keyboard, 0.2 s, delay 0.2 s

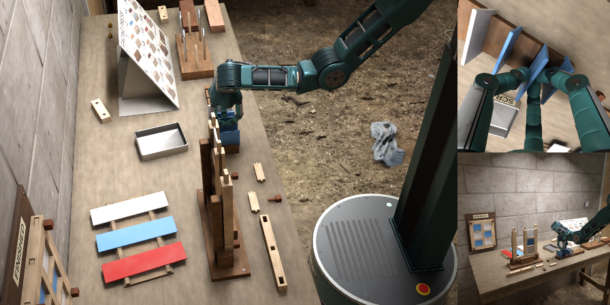R -28 1047 1214, -2 100 9, 17 10 -98, 4, tips 0 -13 153, 8 5 151, -7 4 152. Base. Camera 1926, -1 70 72, 100 2 0

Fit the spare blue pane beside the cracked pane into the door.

> d2 r33 s23 q8 j1 x4 middle -1 -1 0
